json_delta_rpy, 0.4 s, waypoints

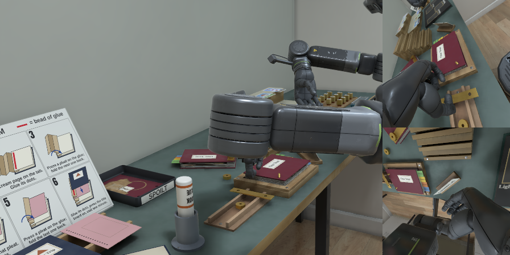R 417 -278 181, -69 71 -12, 17 0 -99, 26, tips 16 26 125, 21 67 126, 4 67 125, -12 68 121, -27 69 110. L 409 128 71, 0 0 -100, -20 98 0, 17, tips 17 -24 106, 17 -70 107, 6 -43 74, -10 -40 66, -21 -39 59. Base. Camera -93 1082 495, 57 -78 -26, -82 -57 -6

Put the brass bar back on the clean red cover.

{"right": {"position": {"x": -0.2, "y": -0.5, "z": -0.2}, "rotation": {"roll": 0.0, "pitch": -0.2, "yaw": 0.0}, "thumb": {"thumb_x": 0.0, "thumb_y": 0.3, "thumb_z": -1.0}, "index": {"index_x": 0.0, "index_y": 0.1, "index_z": -0.4}, "middle": {"middle_x": 0.0, "middle_y": 0.1, "middle_z": 0.0}, "ring": {"ring_x": 0.0, "ring_y": -0.3, "ring_z": -0.1}, "little": {"little_x": 0.1, "little_y": 0.2, "little_z": 0.0}}, "left": {"position": {"x": 5.2, "y": 13.4, "z": -26.0}, "rotation": {"roll": 0.1, "pitch": -0.2, "yaw": -11.1}, "grip": 0.21, "thumb": {"thumb_x": 0.3, "thumb_y": 1.7, "thumb_z": 0.3}, "index": {"index_x": -0.6, "index_y": -1.8, "index_z": 0.8}, "middle": {"middle_x": 0.3, "middle_y": -0.1, "middle_z": 0.2}, "ring": {"ring_x": 0.1, "ring_y": -0.2, "ring_z": 0.5}, "little": {"little_x": -0.4, "little_y": 0.0, "little_z": 0.2}}, "base": {"forward": 0.2, "left": 0.0, "turn_left": 0.0}}
